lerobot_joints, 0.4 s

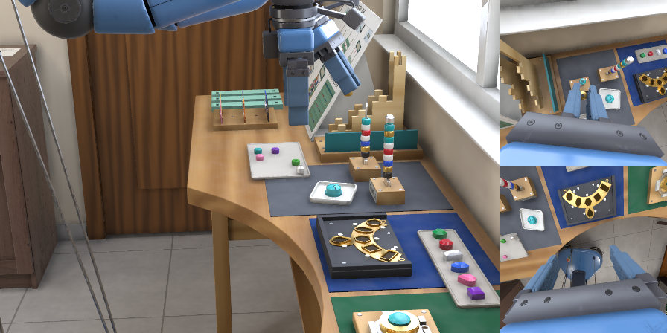R joints -24 30 76 0 -105 -172, 566 -2 227, 1 1 -100, 28 -96 0, 94. L joints 16 9 92 12 -70 158, 602 319 182, 55 -5 -83, -9 -100 0, 16. Torso joints 830. Base. Camera 804 -1115 553, -25 90 -35, 97 26 -3
{"right_j1.pos": -23.7, "right_j2.pos": 29.7, "right_j3.pos": 76.5, "right_j4.pos": 0.1, "right_j5.pos": -105.2, "right_j6.pos": -172.5, "right_grip.pos": 100, "left_j1.pos": 16.1, "left_j2.pos": 9.4, "left_j3.pos": 91.8, "left_j4.pos": 12.3, "left_j5.pos": -69.8, "left_j6.pos": 157.9, "left_grip.pos": 17, "t1.pos": 830.5, "forward.pos": 0.0, "left.pos": 0.0, "turn_left.pos": 0.0}

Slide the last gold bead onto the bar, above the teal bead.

{"right_j1.pos": -23.7, "right_j2.pos": 29.6, "right_j3.pos": 76.7, "right_j4.pos": 0.1, "right_j5.pos": -105.3, "right_j6.pos": -172.5, "right_grip.pos": 100, "left_j1.pos": 14.6, "left_j2.pos": 14.4, "left_j3.pos": 84.2, "left_j4.pos": 11.8, "left_j5.pos": -66.9, "left_j6.pos": 158.8, "left_grip.pos": 0, "t1.pos": 830.5, "forward.pos": 0.0, "left.pos": 0.0, "turn_left.pos": 0.0}
